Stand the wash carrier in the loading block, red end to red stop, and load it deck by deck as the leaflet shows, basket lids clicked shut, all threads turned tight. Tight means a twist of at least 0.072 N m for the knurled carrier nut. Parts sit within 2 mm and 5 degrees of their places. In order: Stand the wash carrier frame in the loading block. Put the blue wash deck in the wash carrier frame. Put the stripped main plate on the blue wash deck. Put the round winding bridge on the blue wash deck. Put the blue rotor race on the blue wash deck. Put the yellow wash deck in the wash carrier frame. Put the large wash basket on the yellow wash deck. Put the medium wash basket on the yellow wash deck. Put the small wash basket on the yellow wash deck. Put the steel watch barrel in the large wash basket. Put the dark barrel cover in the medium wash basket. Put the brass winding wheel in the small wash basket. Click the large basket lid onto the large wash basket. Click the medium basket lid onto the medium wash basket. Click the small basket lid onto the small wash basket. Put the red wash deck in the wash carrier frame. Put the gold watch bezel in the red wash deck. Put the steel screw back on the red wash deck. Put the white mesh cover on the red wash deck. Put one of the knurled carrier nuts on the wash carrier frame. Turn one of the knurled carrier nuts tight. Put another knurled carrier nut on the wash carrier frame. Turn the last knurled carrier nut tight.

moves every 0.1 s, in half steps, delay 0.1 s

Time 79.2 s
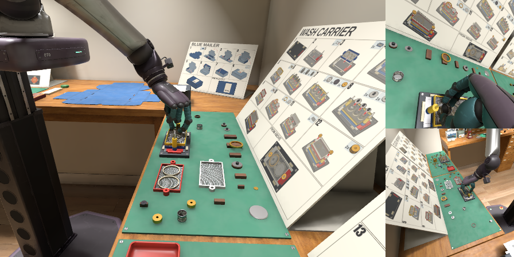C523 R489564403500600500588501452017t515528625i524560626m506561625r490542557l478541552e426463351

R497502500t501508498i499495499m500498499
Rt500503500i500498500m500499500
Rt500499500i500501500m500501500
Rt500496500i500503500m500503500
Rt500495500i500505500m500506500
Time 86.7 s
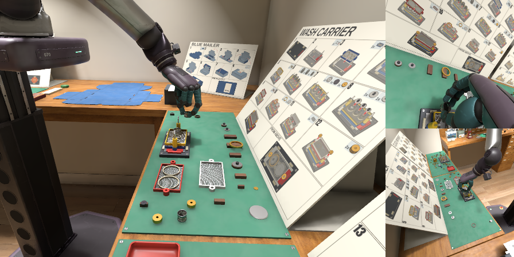C523 R495553406500600500589500455014t515533625i524562625m507561625r490541559l479541553e426455353

R469548452500496500500e466528472
R483548473t501507498r499501499e488534486
R492540488e499532492
R497524497e504522495
hold
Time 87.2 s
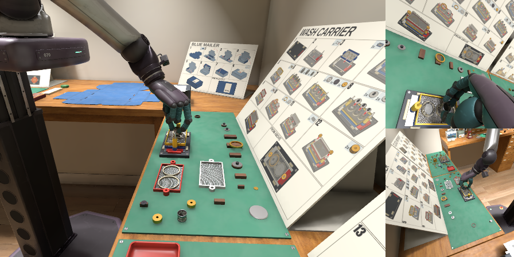C523 R489562396500600501591500458013t515533625i524562625m507561625r490542559l479541553e418459347

hold
hold
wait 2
R497500500497502500500
R497502500
R497504500
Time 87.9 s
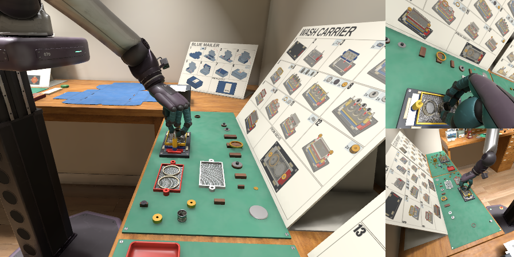C523 R489563396500600500591500458014t516533625i524562625m507561625r490542559l478541553e419460347

R497506500500500500500
R497508500
hold
Rt500505498m499497499
Rt500502500i500499500m500499500
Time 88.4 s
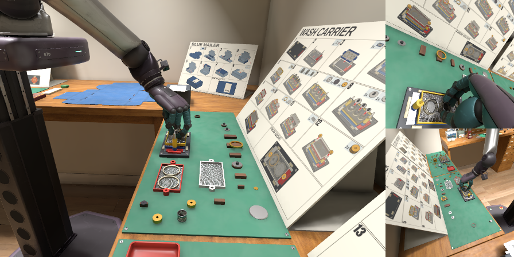C523 R488565396500600500590500457013t516533625i524562625m507561625r490542559l478541553e419461347

Rt500499500i500501500m500501500
Rt500497500i500504500m501504500
Rt500495500i500506500m500506500
Rt500494500m500506500r500499503l500500502
Rt500496500i500501500m500503500r500498503l500500503
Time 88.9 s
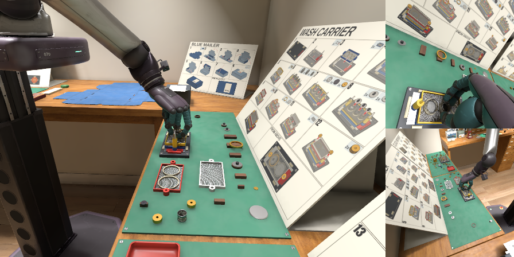C523 R488565396500600500590500457020t515530625i524566625m507564625r490542559l478541553e419461347

Rt500499500r501497504
Rm500499500r500499503
Rr500500502l500500502
Rr500500502
Rr500500502
hold
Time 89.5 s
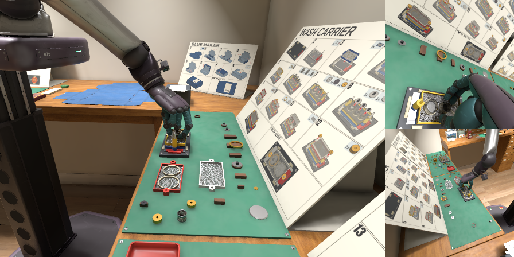C523 R488565396500600500590500457025t515527625i524567625m507567625r490539564l478541558e419462347

Rr500501502l501498502
Rr500501501
R497492500l500499501
R497478500
R500460490t500499500m500501500
R501442473500498500500l501500500e464446497
R506436441e442438492
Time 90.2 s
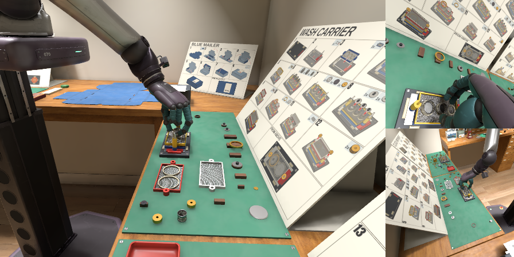C523 R488561395500600500590500457025t515526625i524567625m507567625r490540566l478539559e419459347

R508442407500496500500e428438491
R511460381500494500500e426446490
R512478366e433458490
R513494362501494498500e447474493
R514506360501494498500e461486494
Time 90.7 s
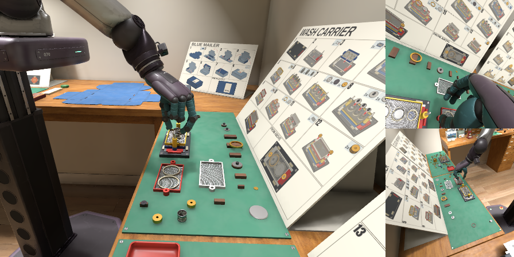C523 R491552373499600500592500460026t515526625i524567625m507568625r490540566l479539559e405447346

R514514360501494498500e480496497
R513522362500494500500e496500499
R512530366498494499500
R511538371498494499500e532506508
R511542384498494499500e541514507
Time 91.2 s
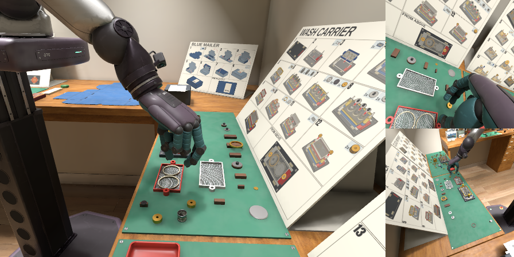C523 R494556344499600500594501465026t515526625i524567625m507568625r490540566l479539559e401445345

R512544399e528536494
R508542427498496499500e511552483
R503540454
R500530477
hold
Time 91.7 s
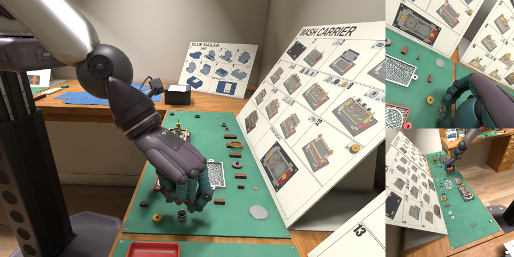C523 R496566326500600500595500467026t515526625i524567625m507568625r490540566l479539559e406452344

hold
hold
hold
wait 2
R499498504
hold
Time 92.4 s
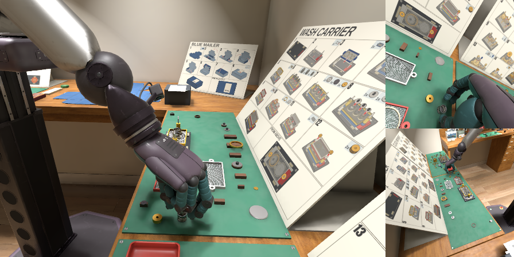C523 R496567326500600500595500468026t515526625i524567625m507568625r490540566l479539559e406454344

hold
hold
R499502502
R499506502
R499512502
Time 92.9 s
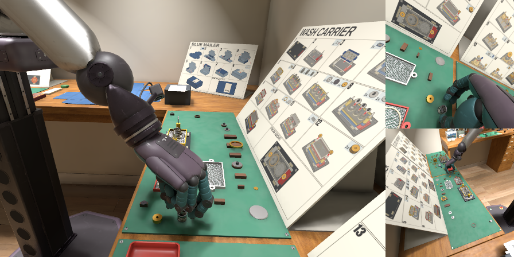C523 R496568326500600500595500468026t515526625i524567625m507568625r490540566l479539559e407454344

R497512503
R497512503
R499512502
R500508503501502498500
hold
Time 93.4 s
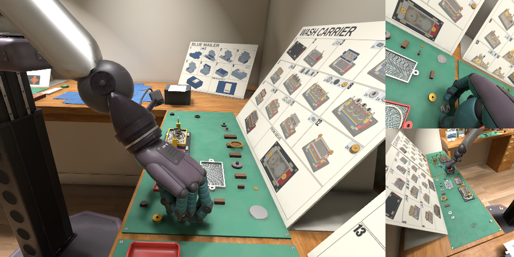C523 R496571326500600500595500468026t515526625i524567625m507568625r490540566l479539559e408455344

hold
hold
hold
Rt500507500i500495500m500495500
hold
Ri500495500m500495500
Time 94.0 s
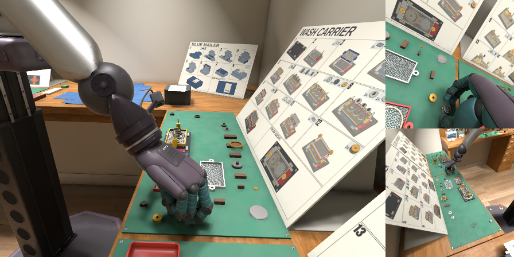C523 R496571326500600501594500467021t515529625i524565625m507565625r490540566l479539559e409455344

Rt500506500i500495500m500495500
Rt500506500i500495500m500495500
Rt500506500i500495500m500495500
Rt500503499i500499500m499499500
Rt500508497i499498499m499497498r500500499l500500499
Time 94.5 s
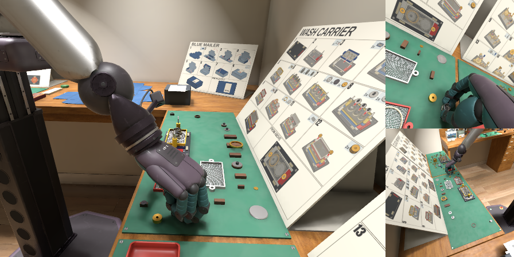C523 R496571326500600501594500467010t515534626i524559626m507560626r490540566l479539559e409455344

Rt500511496i499496498m499495497r500500497l500500497
hold
Ri499495498m500494498r500500497
R499492502r500500497l501501498
R497484503l501501498
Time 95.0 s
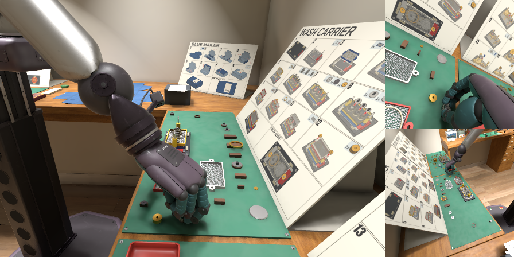C523 R496571326500600501594500467008t515536625i524559625m506560626r490540563l479539556e409455344

R497476503r500500497l501501498
R497474503r500500497l500500498
R499480502
R499488502r500501497l500500498
hold
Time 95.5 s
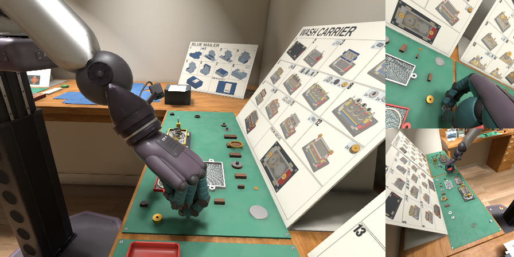C523 R496567326500600501594500467009t515536625i523558625m506560626r490540559l479540553e407453344

hold
Rr499501499l500501499
hold
R497492503
R498482509500498500500r500502499l500501499
R496468525500496500500
R492458548499490502500
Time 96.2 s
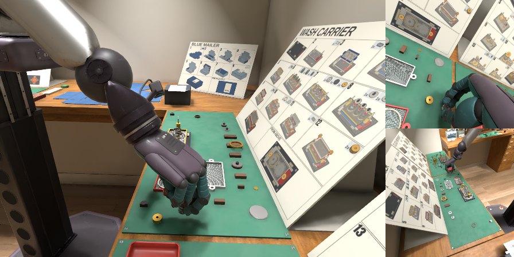C523 R496566326500600501594500467009t515536625i523558625m506560626r490542556l478541551e406453344

R488452575499486502500
R487452600500482500500e503434531
R483456617500478500500e490444522
R481462629500476500500e477470507
R481470633500474500500e473488496
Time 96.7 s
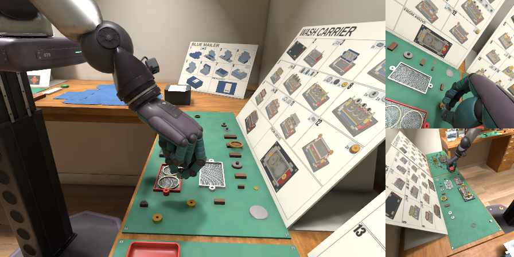C523 R494556342500600500597500477009t515536625i523558625m506560626r490543556l478542551e405441348

R479476635500474500500
R481482636500474500500
R481486636500476500500e497510495
R481494629500476500500e505518494
R483500614500478500500e512524492
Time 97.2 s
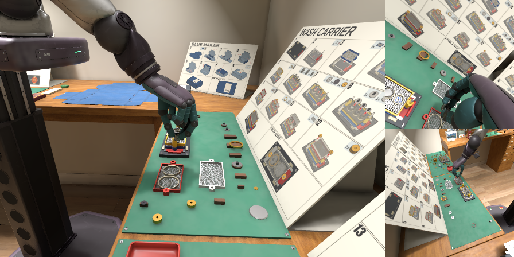C523 R491551370500600500600500495009t515536625i523558625m506560626r490543556l478542551e401440347

R486508594500482500500e517528491
R491518569500486500500e517536488
R492532545e514546486
R495546522502496501500e511562480
R497552507e506564479
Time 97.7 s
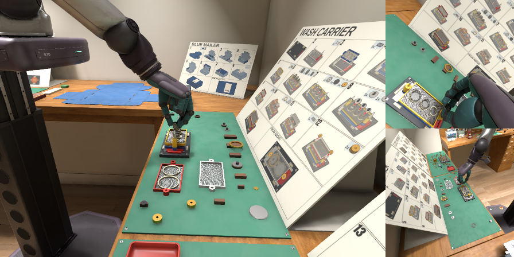C523 R488554389500600499600500508009t515536625i523558625m506560626r490543556l478542551e403447345

R497548503e504560483
R497536500e502542488
Re504524495
hold
hold
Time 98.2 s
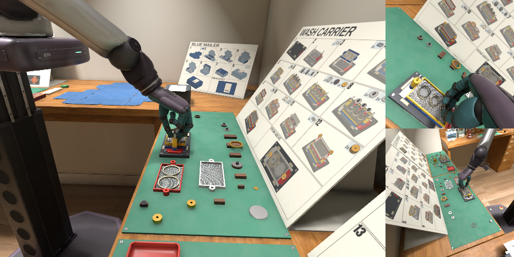C523 R488563390499600500600501509009t515536625i523558625m506560626r490543556l478542551e404458342

R499500502
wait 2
Rm500493497
hold
R498498499
hold
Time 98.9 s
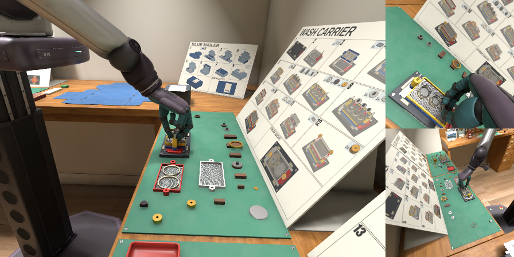C523 R488563390499600500600501509009t515535625i523558625m506560626r490543556l478542551e404458342

hold
hold
R499500502498500499500
R499502502
R499504502
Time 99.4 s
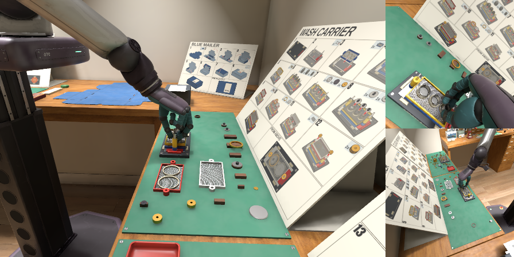C523 R488563389500600500600500509009t515535625i523558625m506560626r490543556l478542551e404458342

R499504502
R498506499
R499506502
hold
R499502502t500507498i500498500m500495498
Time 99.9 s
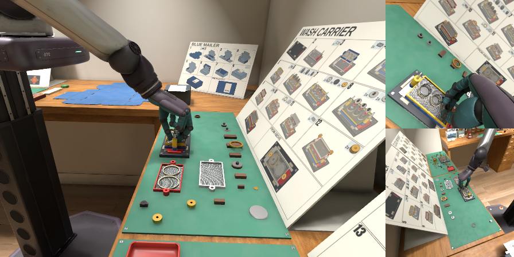C523 R488565389500600499600500509009t515535625i523558625m506560625r490543556l478542551e404460341

Rt500503500i500499500m500499500
Rt500499500i500501500m500501500
Rt500497500i500503500m500504501
Rt500496499i500506499m500506500
Rt500494499i500507500m500507500r500498504l500498504
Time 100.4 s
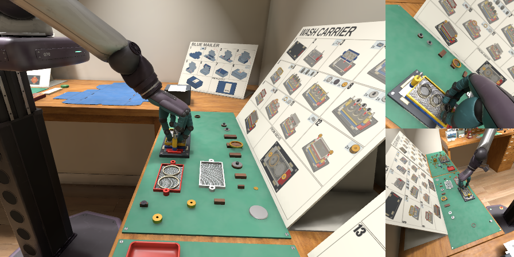C523 R488565389500600499600500509013t515532625i524560625m506560625r490543556l478542551e404460341

Rt500496499i500503500m500507500r500499503l500499503
Rt500498500m500502500r500498507l501498506
R497496500m500499500r500500504l500500503
R497488500r500500504l500500503
R499482502r500500502l500500502
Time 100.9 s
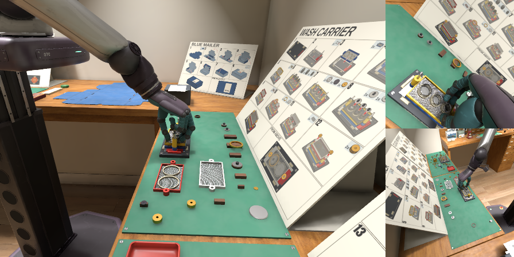C523 R488565389500600499600500509022t515528624i524564625m506566625r490541562l478540556e404460341

R499482502r500500502
R499490502501500498500t500501500i500501500
Rr500500502l501500501
Rr500499501
R499498502r500499501
